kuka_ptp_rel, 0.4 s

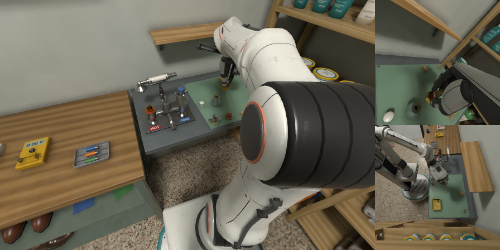R joints 19 -4 106 -40 50 28, 580 -239 999, 5 -6 -100, 68 -73 8, 14, tips 21 50 176, 34 85 178, 9 85 177, -14 60 80, -31 60 72. Torso joints 352. Base. Head -17 49. Camera 16 132 1416, 63 -20 -75, -30 -96 0

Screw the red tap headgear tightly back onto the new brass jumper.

PTP_REL {A1 -10.84, A2 -4.20, A3 -2.39, A4 -8.64, A5 13.71, A6 5.25}
GRIP(0.0)
